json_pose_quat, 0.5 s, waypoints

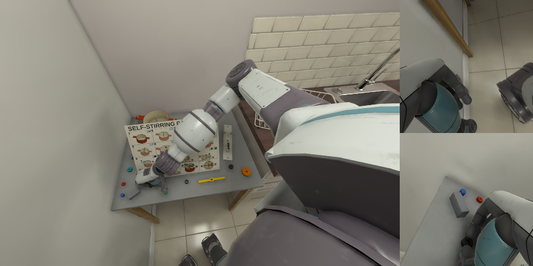R 450 19 799, 2 3 -100, 61 79 4, 7, tips 24 37 133, 27 74 136, 9 54 93. L 78 221 561, -45 -1 -89, -89 0 45, 30, tips 21 -33 153, 30 -83 154, 6 -83 155. Base. Head -36 51. Camera 103 -45 1533, 51 -37 -78, -59 -81 0
{"right": {"position": [0.450, 0.019, 0.799], "rotation": [0.004, 0.321, 0.947, 0.018], "gripper": 0.007, "thumb": [0.024, 0.037, 0.133], "index": [0.027, 0.074, 0.136], "middle": [0.009, 0.054, 0.093]}, "left": {"position": [0.078, 0.221, 0.561], "rotation": [0.165, 0.690, -0.686, -0.161], "gripper": 0.030, "thumb": [0.021, -0.033, 0.153], "index": [0.030, -0.083, 0.154], "middle": [0.006, -0.083, 0.155]}, "base": [0.000, 0.000, 0.000], "head": [-0.628, 0.891]}

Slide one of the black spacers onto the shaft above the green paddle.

{"right": {"position": [0.451, 0.018, 0.812], "gripper": 0.000, "thumb": [0.025, 0.045, 0.130], "index": [0.028, 0.067, 0.133], "middle": [0.009, 0.054, 0.085]}, "left": {"position": [0.078, 0.221, 0.560], "rotation": [0.166, 0.690, -0.686, -0.162], "index": [0.030, -0.084, 0.155]}}
